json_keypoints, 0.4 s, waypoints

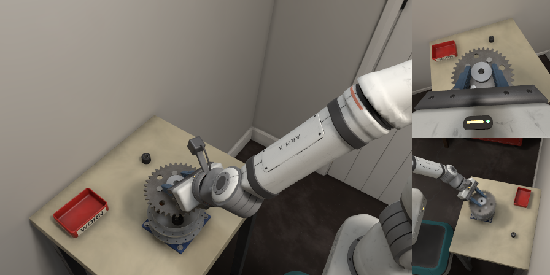R 535 129 161, 72 -23 -66, -31 -95 -1, 44. Camera 265 510 792, 32 -61 -72, -86 -50 4
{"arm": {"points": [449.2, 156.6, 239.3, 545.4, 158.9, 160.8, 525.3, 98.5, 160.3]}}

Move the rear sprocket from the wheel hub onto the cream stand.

{"arm": {"points": [460.1, 72.1, 238.1, 555.3, 69.5, 160.2, 538.3, 18.4, 159.8]}}
